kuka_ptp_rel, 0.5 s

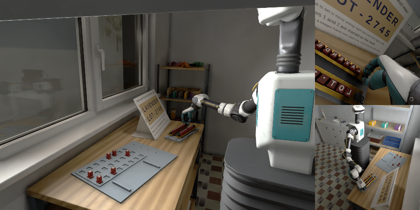R joints 29 51 66 51 -61 -8, 511 -625 50, 0 0 -100, 98 -20 0, 13, tips 15 33 125, 24 61 126, 6 61 125, -10 40 60, -21 40 54. Torso joints 287. Base. Camera 134 749 544, 40 -88 -25, -91 -41 2

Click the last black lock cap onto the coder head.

PTP_REL {A1 -0.31, A2 0.21, A3 0.57, A4 0.07, A5 -0.12, A6 0.42}
GRIP(0.0)
SET_thumb({thumb_x -0.5, thumb_y -2.0, thumb_z 0.6})
SET_ring({ring_x 0.1, ring_y 0.9, ring_z -1.4})
SET_little({little_x -0.2, little_y 0.6, little_z -1.0})
